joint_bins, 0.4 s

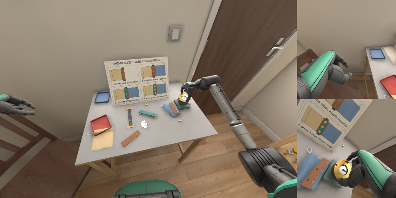R joints 32 30 -12 91 32 -72 4, 599 -281 86, 2 1 -100, 99 14 2, 43, tips 16 8 125, 16 86 125, 7 45 62, -10 42 56, -22 42 51. L joints -19 51 45 114 65 -67 33, 438 486 200, 25 -37 -89, -86 -50 -3, 11, tips 15 -28 125, 15 -65 126, 7 -44 74, -10 -40 66, -21 -39 59. Torso joints 250. Base. Camera 137 -5 544, 70 -5 -71, -6 -100 1

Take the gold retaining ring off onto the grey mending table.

129 129 128 130 129 125 129 73 128 125 129 127 132 130 128 128 128 128 129 128 128 128 128 128 128 128 128 128 128 128 30 128 128 128 128 128 128 128 128 128 128 128 128 128 128 128 128 128 128 128
